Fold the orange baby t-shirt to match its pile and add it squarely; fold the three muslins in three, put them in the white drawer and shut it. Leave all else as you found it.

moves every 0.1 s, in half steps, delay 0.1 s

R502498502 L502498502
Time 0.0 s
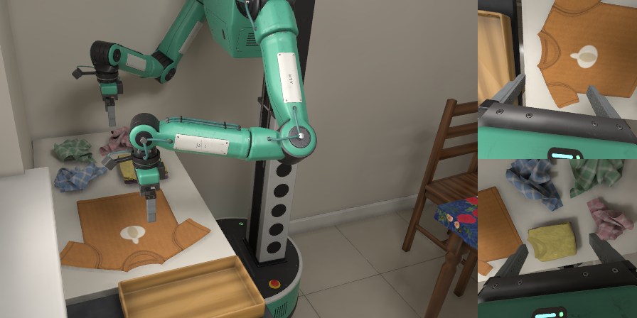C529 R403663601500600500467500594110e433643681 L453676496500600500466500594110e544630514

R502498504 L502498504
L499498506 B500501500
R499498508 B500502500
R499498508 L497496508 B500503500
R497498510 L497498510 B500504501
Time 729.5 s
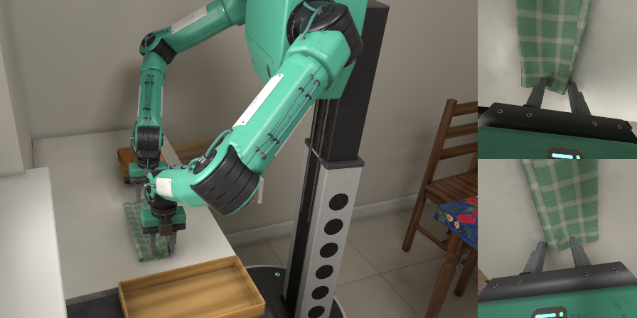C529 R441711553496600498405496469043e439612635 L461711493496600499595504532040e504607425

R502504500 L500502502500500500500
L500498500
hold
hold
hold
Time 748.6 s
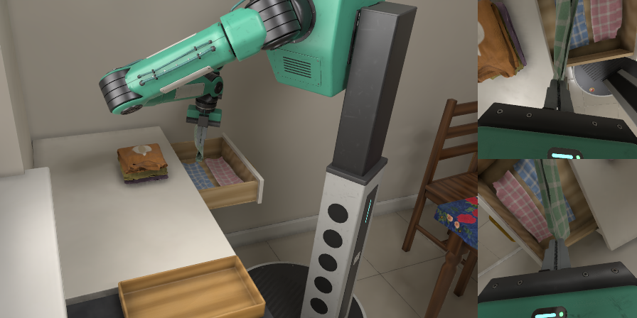C529 R476682660489599499401489497003e551593712 L478681599489599499599511503003e438607521

R456528513500476502500e472508479 L508528521502476504500
R458530511500476502500e473512477 L510528521500476502500
R458528511500476504500 L508530521500476502500
R458528513500476504500 L507530523500476502500
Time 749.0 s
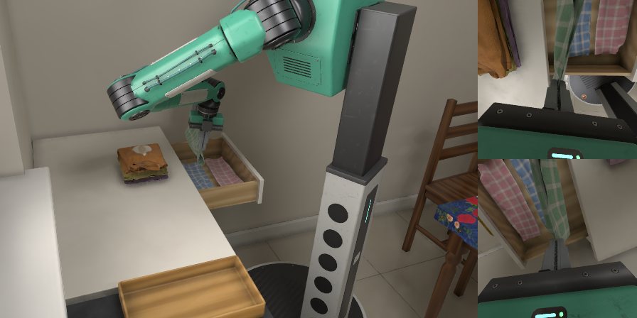C529 R467688663489599497403488480003e545594708 L479688603488599497597513520003e441613526

R458528513500478502500 L507528523500476502500e515520528
R460530511500478502500 L508532521500478502500
R471542505500486504500 L501542510500486504500
R484556498499494506500 L494556499
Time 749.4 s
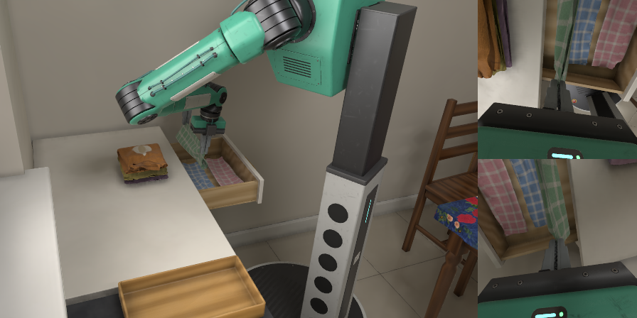C529 R458695666488599494408487464003e540597702 L480694608487599495592514536003e445618532

R489560495499500506500 L491562493500500504500
R491556495499500506500 L491558493499500506500
R495536495 L495538493
hold
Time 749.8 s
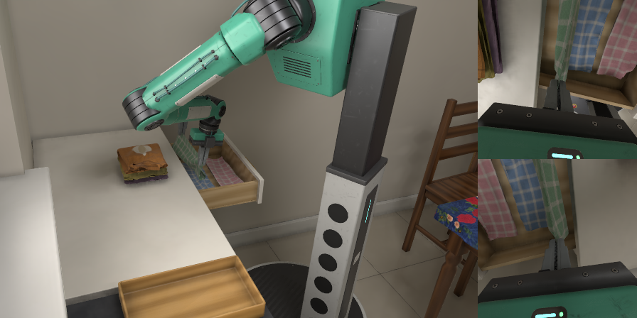C529 R454707666485599493409483462003e538605696 L478707608484599494591517539003e448623532

hold
hold
hold
hold
R502512500500500502500 L502512498498500502500
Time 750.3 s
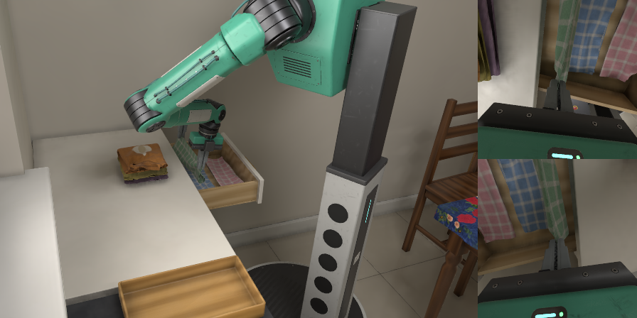C529 R454709665484598493409482462003e538607695 L478709608484598494591517539003e449623532

R504524500497500506500 L502524498495500505500
R506530501497500508500e507518493 L502530498495502507500e510510521
R506528501497502508500e507516495 L502530498497502508500e510508521
R508530501497500508500e507518493 L502530496497500508500
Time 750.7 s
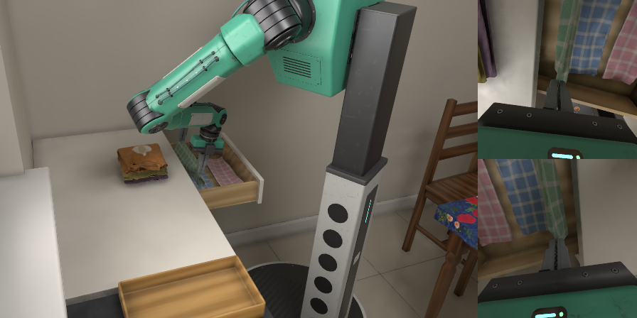C529 R454713666481598492410479462003e539609694 L478713608481598492590521538003e450625534

R508530501497500508500 L504528496497500508500
R510526503497500510500 L506526501495500507500
R515526506497500510500 L510526503495500507500
R519526508497500510500 L514528504497500510500
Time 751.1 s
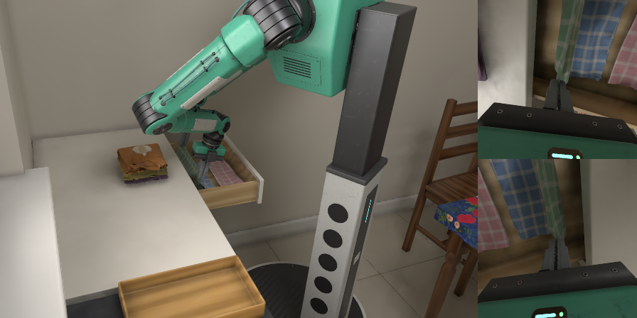C529 R456720666476596489411473463003e542613694 L478719607476596489589527537003e453628538

R519526506497500508500 L516526504497500510500
R518524504 L518524504
R517520506 L519522506
R517520506 L519520506
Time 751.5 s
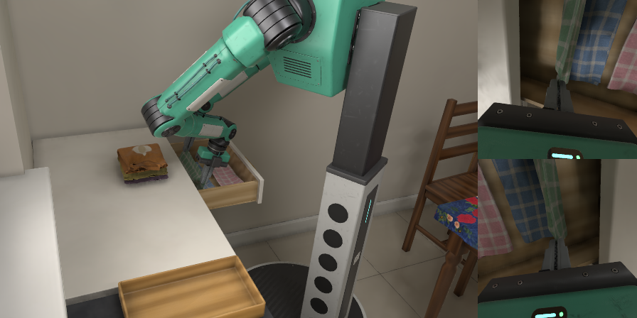C529 R460726668471595487413468463003e546616694 L481725609470595487587533536003e458632542

R517520506500500502500 L521520507
R517520506 L521520507
R519518508 L521520507
R517518506502500498500 L521518507500500498500
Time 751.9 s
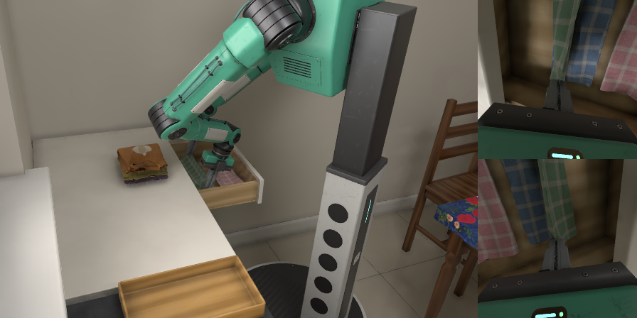C529 R463730669470595487413468463003e549619694 L485730610470595487587533536003e462635545

R515516506502500496500 L521518507502500496500
R516516504502500496500 L521518507502500496500
R517516506502500496500 L521516507502500496500e513506514
R517518506502500496500 L523516507502498496500
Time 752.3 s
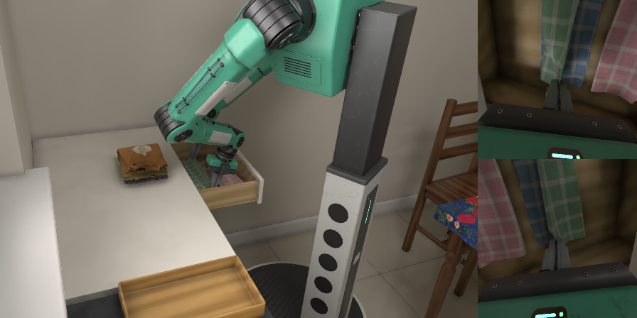C529 R466734670472595488412470463003e550621693 L489734612472595488588530536003e466637547

R515516506502500496500 L521516507502498496500
R510508503 L514510502500500496500
R504500500
hold
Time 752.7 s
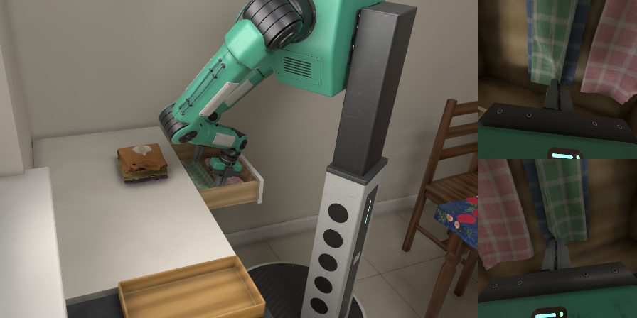C529 R469738672475596489411472463003e550622692 L493737614475596489589528537003e469638549

hold
R500498500500500498518 L502500498500500500517
hold
R500498500502500498500 L502500498500500498500
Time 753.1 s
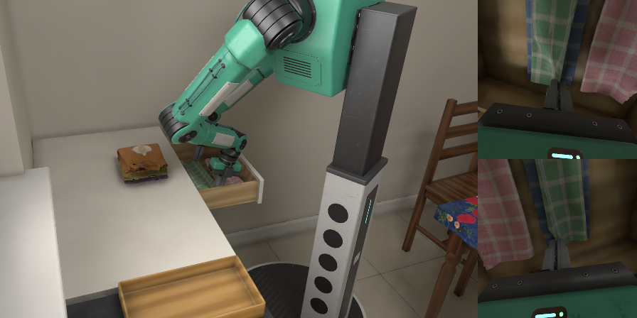C529 R469738672475596489411473463006e550622691 L493737614475596489589527537003e468638549

L500498500502498498500
R502496496502500498500 L500498500502498498500
L500498500502500498500
R500498498500500498500
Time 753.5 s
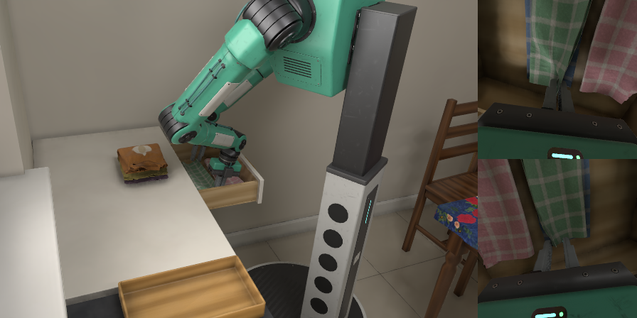C529 R469738672476597490411474462021e549622691 L493738614476597490589526538015e468638548

R502500500500502496500 L500500498502500498500
R506498501503500494500 L506500501502500496500
R512498501505500493500 L510500503503500492500
R514498504505500493500 L513498506503500490500
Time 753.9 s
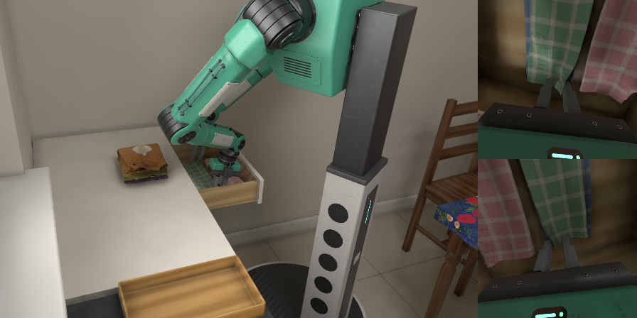C529 R470738672479597491410477463021e548622691 L493738614478597491590524538020e468638547

R514498504503500492500 L514498504503500490500
R513496506503500490500 L514498504505500493500
R514496504505500491500 L514498504505500493500
R514496504505500493500 L514498504503500490500
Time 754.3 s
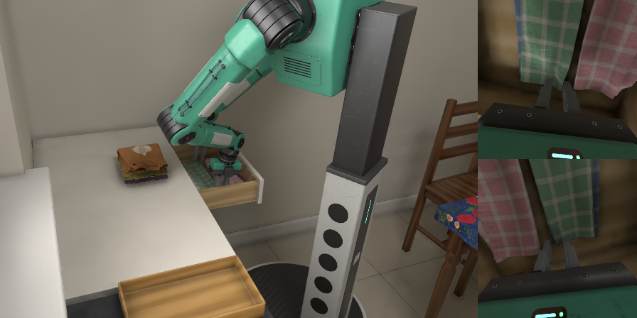C529 R472738673485599494409484462021e547621691 L496738615485599493591517538020e468638546

R514494504503500492500 L514494504503500490500
R511484505503500492500 L510484503503500492500
R508474503503500492500e489480509 L506474501503500494500
R506468501505500493500 L504470500503500494500
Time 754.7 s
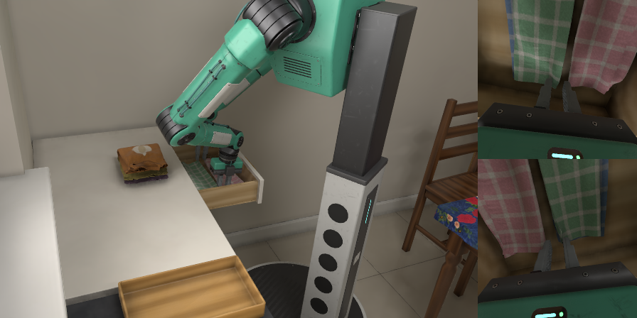C529 R474737674491600496408490462021e547620691 L498736616491599496592510538020e467638545

R504466498503500494500 L504468498503500492500
R504456498503500494500 L504456500503500494500e477484491
R506444501 L506444503502500496500e472480495
R506436503502500496500 L506438503
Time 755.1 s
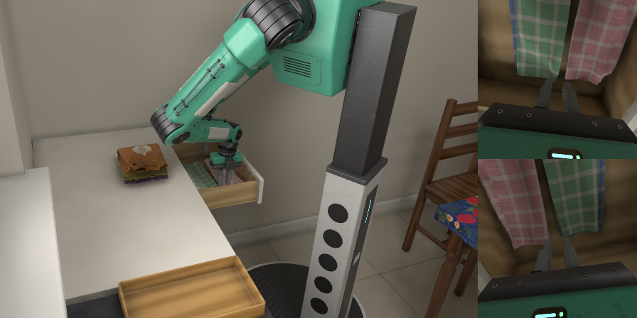C529 R475730674496600498408495462021e545614695 L499729616495600498592505538020e463636542

R508436503 L506436501500500496500
R506436501500500496500 L506436501
R506436501500500496500 L506438501502500496500
R506436501500500496500e499460524 L506438503
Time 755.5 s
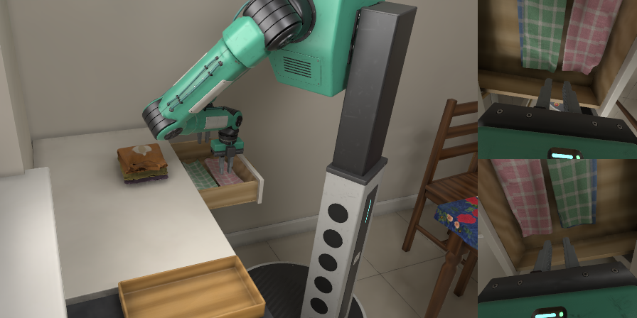C529 R476717675498600499408498461021e547607702 L500716617498600498592503539020e458632540

R508440501502500496500 L504440500500500498500
R504462500 L504464498500500498500
L502486498
hold
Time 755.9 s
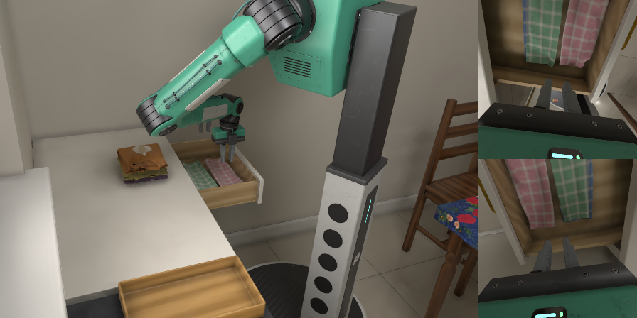C529 R477705675500600501408500462021e548599707 L501705617499600500592501539020e455629539

hold
R502498498
hold
R517500496499502508500 L497494492500500500503e490490497
R542504489500504520500 L489484477
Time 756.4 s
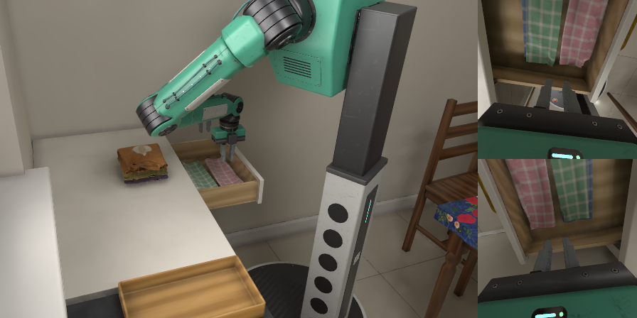C529 R477705675499600501408500462021e548599707 L501705617500600500592500539020e455629539

R562506483499504528500 L482476464
R571506478498506532500 L483474458
R569504480498506534503 L481476457500500500505
R567506480498506534500 L481476459
